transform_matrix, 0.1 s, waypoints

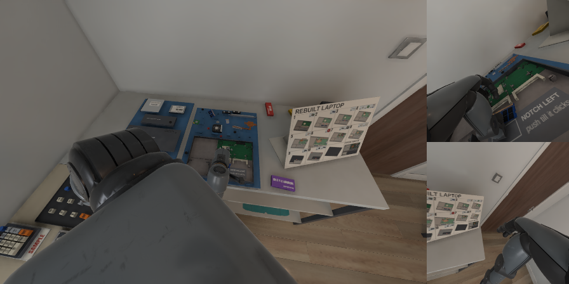R 581 -242 430, 0 0 -100, 100 0 0, 96, tips 17 -13 122, 29 106 123, 6 107 125, -18 107 121. L 365 266 28, 22 19 -96, -73 -61 -29, 17, tips 17 -24 106, 26 -70 109, 6 -44 75, -13 -40 67. Base. Head 48 55. Camera 98 53 661, 39 43 -82, 74 -68 0
right matrix: -0.001 1.000 0.000 0.581 1.000 0.001 0.001 -0.242 0.001 0.000 -1.000 0.430; gripper: 0.096; thumb: 0.017 -0.013 0.122; index: 0.029 0.106 0.123; middle: 0.006 0.107 0.125; ring: -0.018 0.107 0.121
left matrix: 0.642 -0.733 0.223 0.365 -0.766 -0.613 0.190 0.266 -0.003 -0.293 -0.956 0.028; gripper: 0.017; thumb: 0.017 -0.024 0.106; index: 0.026 -0.070 0.109; middle: 0.006 -0.044 0.075; ring: -0.013 -0.040 0.067
base: 0.000 0.000 0.000
head: 0.829 0.955

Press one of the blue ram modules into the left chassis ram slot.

right matrix: -0.001 1.000 0.000 0.582 1.000 0.001 0.000 -0.241 0.000 0.000 -1.000 0.429
left matrix: 0.711 -0.673 0.204 0.355 -0.704 -0.680 0.207 0.263 -0.001 -0.290 -0.957 0.024; gripper: 0.019; thumb: 0.018 -0.022 0.108; index: 0.026 -0.071 0.109
base: 0.000 0.000 0.001
head: 0.816 0.950
